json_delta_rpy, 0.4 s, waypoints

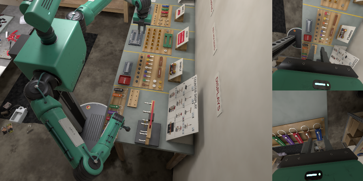R 345 -198 79, -28 0 -96, 0 -100 0, 40. L 456 377 461, -1 0 -100, 100 0 -1, 21. Base. Camera 578 -593 1299, -8 51 -85, 99 17 1

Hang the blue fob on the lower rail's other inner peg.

{"right": {"position": {"x": -11.3, "y": -4.9, "z": 0.1}, "rotation": {"roll": -0.2, "pitch": 5.6, "yaw": 0.0}}, "left": {"position": {"x": -0.2, "y": -0.3, "z": 0.1}}, "base": {"forward": 0.1, "left": -0.1, "turn_left": 0.0}}
